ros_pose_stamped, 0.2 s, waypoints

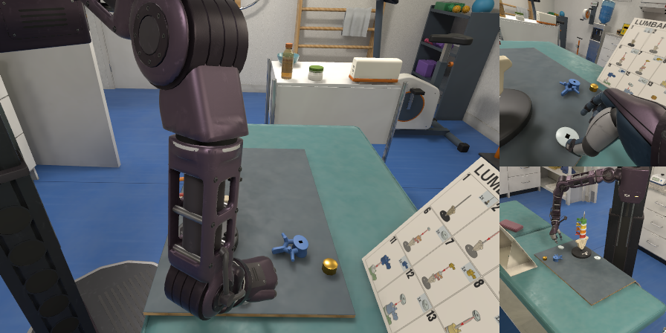R 162 -465 68, 16 44 -88, 94 -34 0, 29, tips 13 11 104, 13 68 105, 5 37 62, -8 34 56, -18 33 50. Base. Camera -80 -731 525, 57 63 -53, 75 -67 2
pose: {position: {x: 0.1622, y: -0.4653, z: 0.0684}, orientation: {x: -0.794, y: -0.557, z: -0.199, w: 0.138}}
gripper: {position: 0.0289}
thumb: {thumb_x: 0.0128, thumb_y: 0.0106, thumb_z: 0.1042}
index: {index_x: 0.0131, index_y: 0.0677, index_z: 0.1054}
middle: {middle_x: 0.0052, middle_y: 0.0365, middle_z: 0.0620}
ring: {ring_x: -0.0080, ring_y: 0.0341, ring_z: 0.0556}
little: {little_x: -0.0182, little_y: 0.0328, little_z: 0.0501}
base: {forward: 0.0000, left: 0.0000, turn_left: 0.000}

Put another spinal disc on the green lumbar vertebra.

pose: {position: {x: 0.1602, y: -0.4660, z: 0.0637}, orientation: {x: -0.799, y: -0.550, z: -0.200, w: 0.139}}
gripper: {position: 0.0295}
thumb: {thumb_x: 0.0129, thumb_y: 0.0100, thumb_z: 0.1042}
index: {index_x: 0.0131, index_y: 0.0679, index_z: 0.1054}
middle: {middle_x: 0.0052, middle_y: 0.0366, middle_z: 0.0614}
ring: {ring_x: -0.0080, ring_y: 0.0341, ring_z: 0.0549}
little: {little_x: -0.0180, little_y: 0.0329, little_z: 0.0494}
